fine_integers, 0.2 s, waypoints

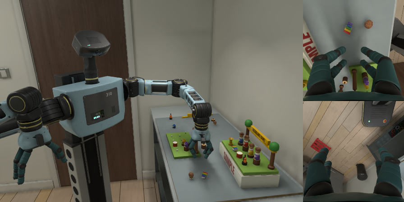R 280 -370 270, 0 0 -100, 0 100 0, 112, tips 19 -66 131, 19 66 131, -19 66 131, -19 -66 131. L 516 233 102, -2 0 -100, -83 -56 2, 34, tips 18 25 131, 19 -25 131, -19 -25 131, -19 25 131. Base. Camera 926 -560 652, -63 71 -30, 76 65 -5
27992,-36996,26983,-7,-31403,8,11170,1858,-6592,13113,1857,6580,13117,-1857,6579,13118,-1857,-6578,13118,51553,23348,10171,27636,-14704,-249,3379,1831,2458,13108,1857,-2541,13091,-1857,-2492,13126,-1857,2493,13070,0,0,0

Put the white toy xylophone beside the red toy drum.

27993,-37032,26968,-3,-31406,-3,11170,1858,-6583,13116,1857,6567,13123,-1857,6567,13123,-1857,-6567,13123,55325,21373,6811,24491,-19667,-55,3387,1832,2453,13112,1857,-2549,13085,-1857,-2420,13046,-1857,2496,13065,-3,-5,-2
